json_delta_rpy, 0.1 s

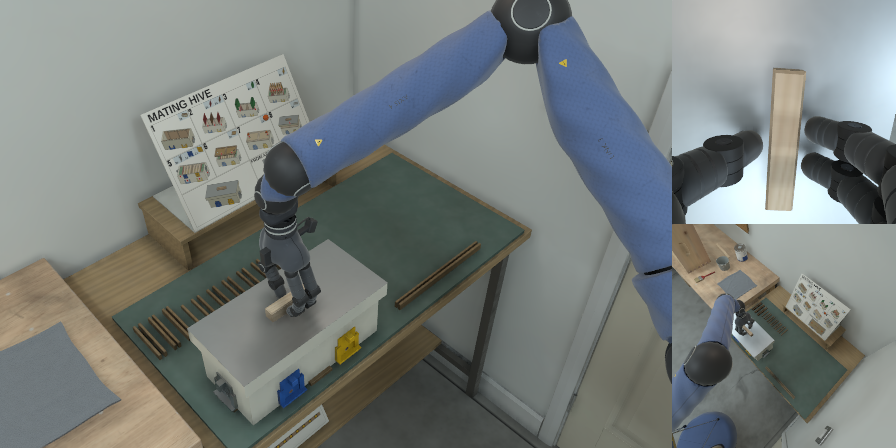R 470 -849 198, -1 4 -100, -25 97 4, 30, tips 0 -28 176, 15 25 178, -15 25 178. Base. Camera 818 -18 1189, -36 -65 -66, -87 49 -1

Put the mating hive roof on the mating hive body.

{"arm": {"grip": 0.22}}
